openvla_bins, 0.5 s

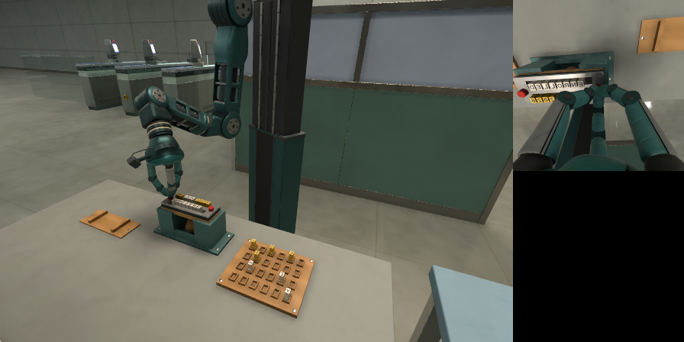R -242 55 703, -2 91 42, -52 -37 77, 0, tips 0 -6 153, 7 4 153, -7 4 153. Base. Camera 486, 2 -90 -43

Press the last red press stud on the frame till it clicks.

128 119 124 128 128 128 7 128 107 139 150 141 145 104 142 147 128 128 128
